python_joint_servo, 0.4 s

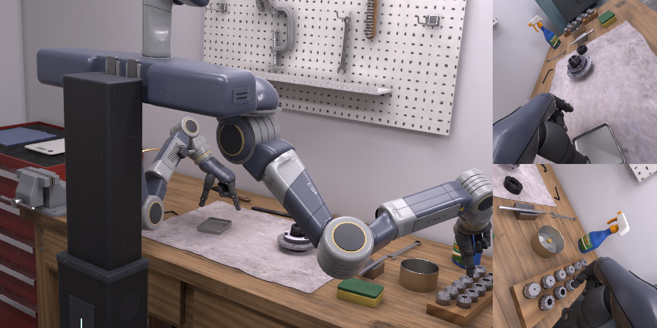R joints 93 59 -61 73 79 -76 -64, 415 -582 121, 10 -18 -98, 89 45 1, 23, tips 15 21 124, 15 73 126, 6 44 74, -10 40 66, -21 40 60. L joints -8 22 21 101 31 -109 -65, 448 146 81, 2 -1 -100, -41 91 -1, 65, tips 15 8 124, 15 -101 125, 6 -43 74, -10 -40 66, -21 -39 60. Torso joints 681. Base. Camera -932 -956 677, 78 57 -26, 60 -80 4
right.servo_j([1.629, 1.037, -1.069, 1.274, 1.372, -1.324, -1.124])
right.gripper.move(0.023)
right.move_thumb(0.015, 0.021, 0.124)
right.move_index(0.015, 0.073, 0.126)
right.move_middle(0.006, 0.044, 0.074)
right.move_ring(-0.010, 0.040, 0.066)
right.move_little(-0.021, 0.040, 0.060)
left.servo_j([-0.147, 0.384, 0.365, 1.756, 0.540, -1.900, -1.127])
left.gripper.move(0.065)
left.move_thumb(0.015, 0.008, 0.124)
left.move_index(0.015, -0.101, 0.125)
left.move_middle(0.006, -0.043, 0.074)
left.move_ring(-0.010, -0.040, 0.066)
left.move_little(-0.021, -0.039, 0.060)
torso.move(0.681)
base.move(0.000, 0.000, 0.000)

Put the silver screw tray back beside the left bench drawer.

right.move_thumb(0.015, 0.020, 0.125)
right.move_little(-0.022, 0.039, 0.059)
left.servo_j([-0.088, 0.432, 0.355, 1.686, 0.552, -1.983, -1.250])
left.move_thumb(0.015, 0.008, 0.125)
left.move_ring(-0.010, -0.040, 0.065)
left.move_little(-0.021, -0.039, 0.059)
